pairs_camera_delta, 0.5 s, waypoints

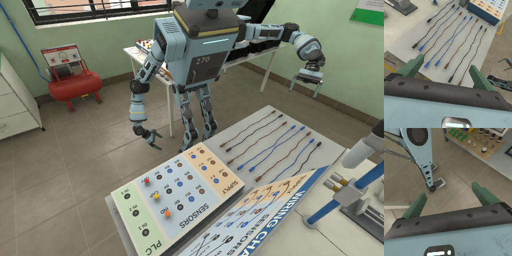R -245 114 1373, 66 49 57, 7 72 -69, 110. L 603 -194 957, -39 92 -5, -87 -36 34, 110. Base. Camera 1512, 3 -73 -69

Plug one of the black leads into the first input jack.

R: position x=+1 y=+1 z=+0 rotation rx=+0.1 ry=+0.0 rz=+0.1 | L: position x=+1 y=+2 z=+0 rotation rx=+0.1 ry=+0.0 rz=+0.1 | base forward=+72 left=+17 turn_left=-14.4
